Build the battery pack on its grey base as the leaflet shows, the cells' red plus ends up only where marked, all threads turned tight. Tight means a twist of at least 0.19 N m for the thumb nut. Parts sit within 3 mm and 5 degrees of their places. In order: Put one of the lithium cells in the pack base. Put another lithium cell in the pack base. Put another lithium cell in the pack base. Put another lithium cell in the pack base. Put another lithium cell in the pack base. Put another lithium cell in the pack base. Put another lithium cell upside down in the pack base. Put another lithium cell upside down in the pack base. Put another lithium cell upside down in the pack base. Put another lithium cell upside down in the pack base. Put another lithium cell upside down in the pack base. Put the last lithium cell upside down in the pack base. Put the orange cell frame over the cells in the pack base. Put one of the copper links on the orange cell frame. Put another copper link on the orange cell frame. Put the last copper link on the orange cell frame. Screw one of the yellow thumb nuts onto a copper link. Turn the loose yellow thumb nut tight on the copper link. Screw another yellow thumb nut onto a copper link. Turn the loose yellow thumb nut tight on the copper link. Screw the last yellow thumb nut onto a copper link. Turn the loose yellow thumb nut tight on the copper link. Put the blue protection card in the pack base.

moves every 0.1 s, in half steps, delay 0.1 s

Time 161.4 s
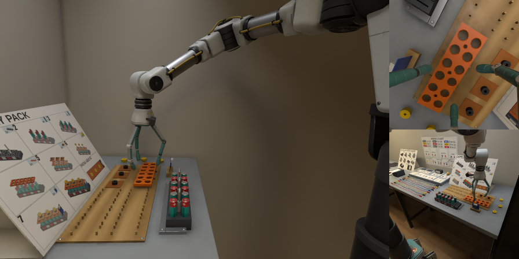C512 R454573437500600500400500491090t500449700i544526700m456526700e530452461

R503536497
R503550497
R501548498
R503532497
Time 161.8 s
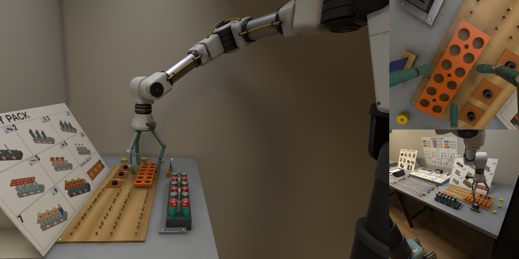C512 R454579437500600501400500492090t500449700i544526700m456526700e529454460

R503516497
hold
hold
hold
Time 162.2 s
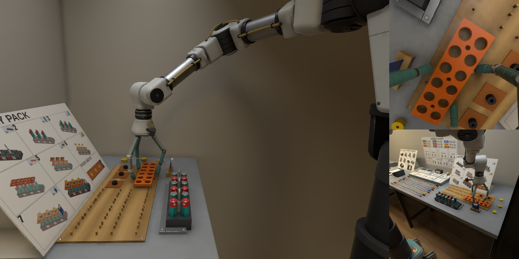C512 R454582437500600501400500492090t500449700i544526700m456526700e528456459

Rt500503500i498499500m502499500
Rt500508500i493496500m507496500
Rt500512500i490494500m510494500
Rt500511500i490494500m510494500
Rt500503499i496497499m503497499
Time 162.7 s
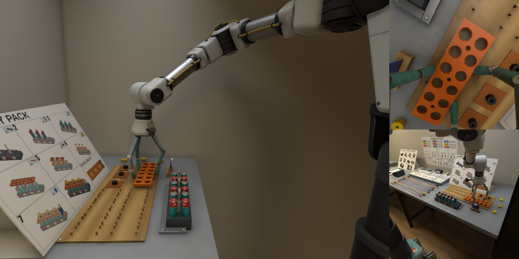C512 R454582437500600501400500492076t500456700i539523700m462523700e528456459

Rt500508498i490493498m508493498
Rt500514497i484489496m515489496
Ri486490497
Rt500518498i486488498m513488498
Ri486487498
